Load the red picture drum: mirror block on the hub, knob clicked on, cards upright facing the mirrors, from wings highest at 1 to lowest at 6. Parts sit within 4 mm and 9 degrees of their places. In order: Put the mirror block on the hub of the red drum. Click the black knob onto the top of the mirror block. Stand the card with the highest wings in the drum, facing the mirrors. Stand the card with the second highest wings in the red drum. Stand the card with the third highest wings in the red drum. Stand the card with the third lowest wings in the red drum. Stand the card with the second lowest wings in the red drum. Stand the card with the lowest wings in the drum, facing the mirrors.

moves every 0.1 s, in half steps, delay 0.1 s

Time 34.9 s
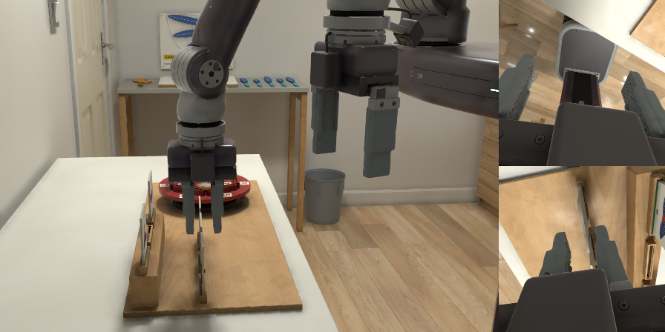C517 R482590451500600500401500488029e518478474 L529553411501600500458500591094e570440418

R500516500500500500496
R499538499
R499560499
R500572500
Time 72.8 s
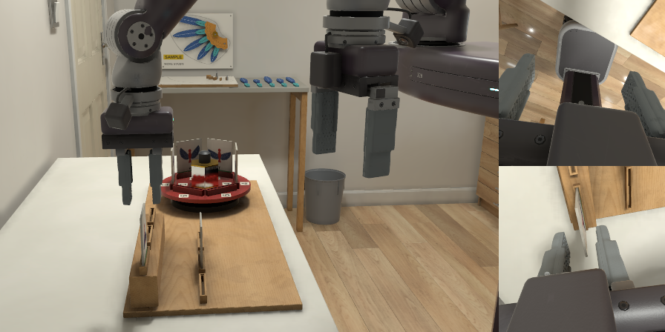C517 R460578449500600500599500511030e509478475 L529553411501600500458500591094e570440418

R502558496
R501570499
R503560500
R501540501500500500491
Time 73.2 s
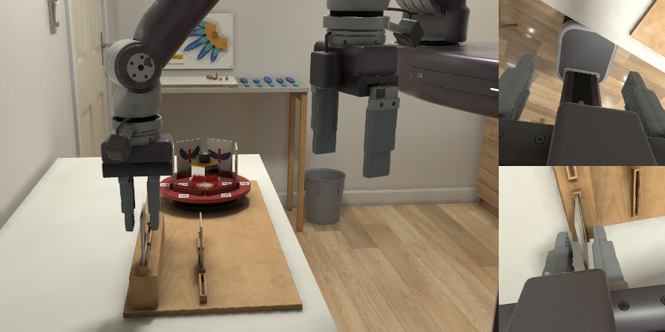C517 R460590448500600500599500511024e507488473 L529553411501600500458500591094e570440418

R503520500
R504506502
R503500500
hold
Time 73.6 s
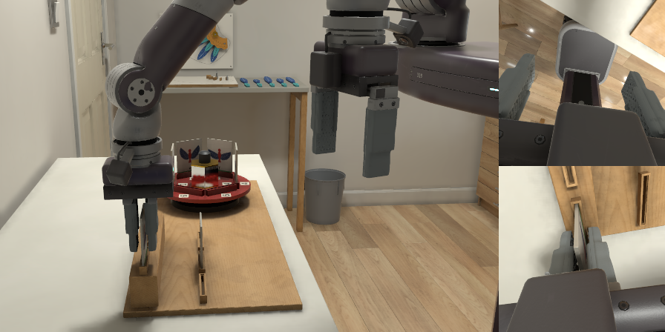C517 R460596448501600500599499511015e507493473 L529553411501600500458500591094e570440418

hold
R501498501500500500485
hold
hold
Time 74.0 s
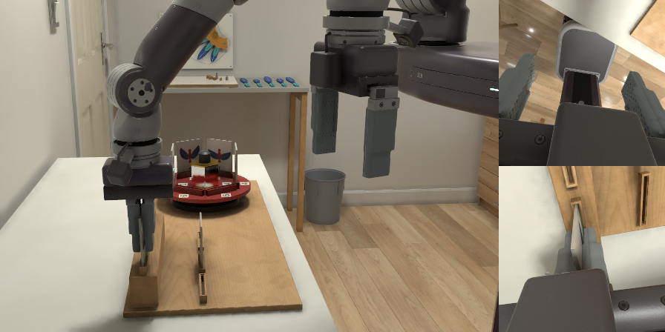C517 R460596448501600500599499511007e507494473 L529553411501600500458500591094e570440418

hold
hold
hold
hold
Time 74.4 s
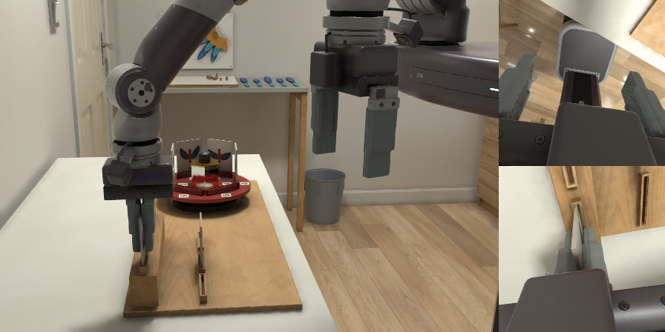C517 R460596448501600500599499511006e507494473 L529553411501600500458500591094e570440418

hold
hold
hold
hold
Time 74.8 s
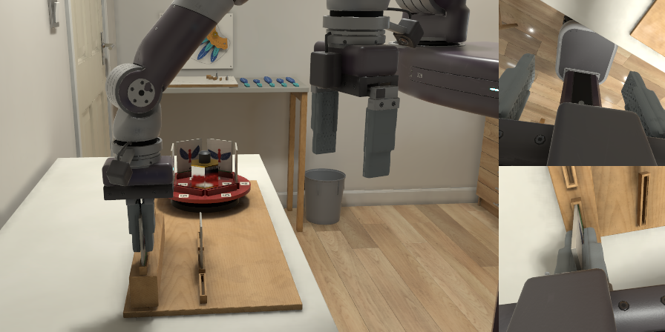C517 R460596448501600500599499511006e507494473 L529553411501600500458500591094e570440418

hold
hold
R503482500
R503466503499498501500
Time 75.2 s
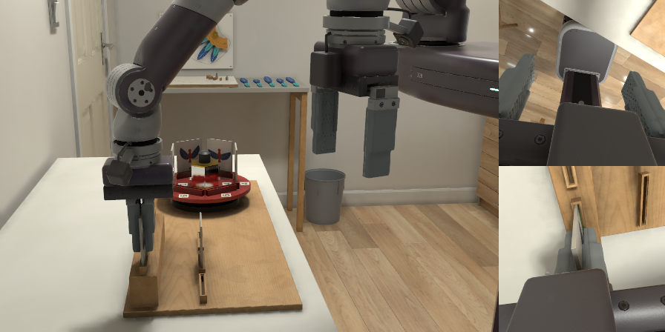C517 R460595448501600500599499511006e507494473 L529553411501600500458500591094e570440418

R505452509500494500500
R509446522501486499500
R517450558504462499500
R526464595506440497500
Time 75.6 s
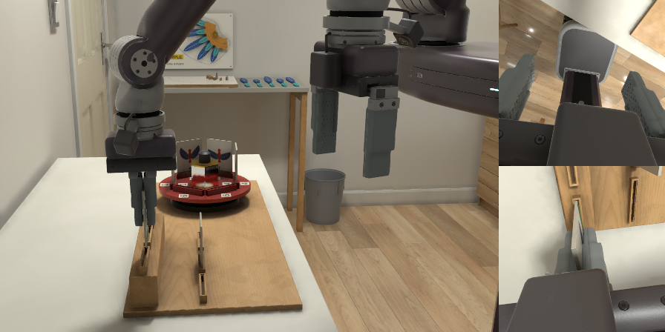C517 R461585452500600500598500521006e508484475 L529553411501600500458500591094e570440418

R532476616504428496500
R535486622506422495500
R534492625506418495500
R534494625506418492500
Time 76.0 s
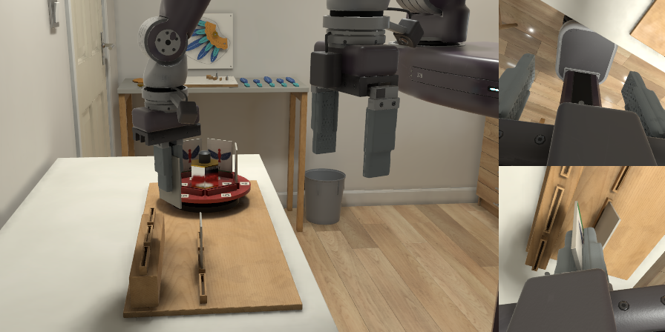C517 R467581477501600504572496570006e508470486 L529553411501600500458500591094e570440418

R536496624506420492500
R534500625506420492500
R534502625506420492500
R536504624505418490500
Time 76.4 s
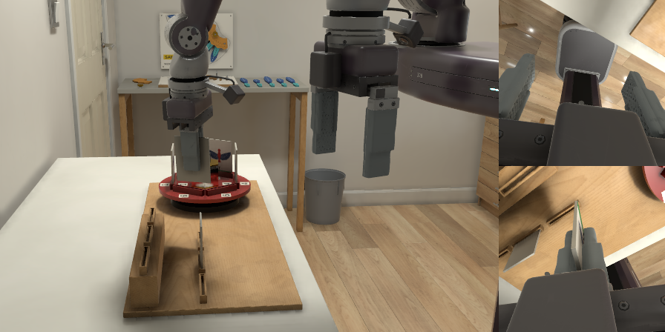C517 R474581504502600509518491598006e509464501 L529553411501600500458500591094e570440418

R535508622506420489500
R535514619506422489500
R530526602505434490500
R521536578503448492500
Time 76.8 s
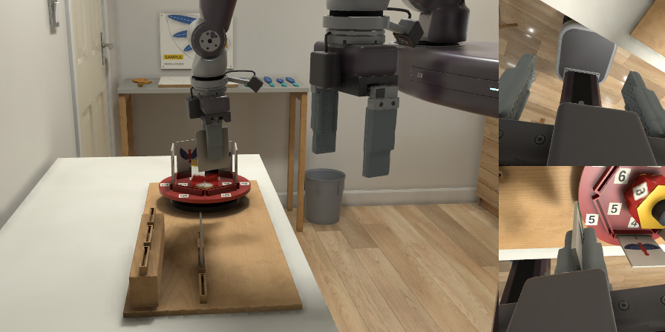C517 R482584531504599513459489591006e509463517 L529553411501600500458500591094e570440418

R512536543503470495500e483532529 Le500502500
R506532513e485528511
R503520500e490518501
hold
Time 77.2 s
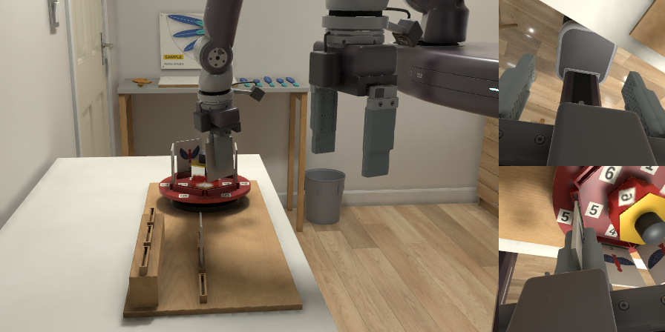C517 R484592539505599515443490582006e506469524 L528553411501600500458500591094e570440418

hold
hold
R503506503499498501500
R504512504
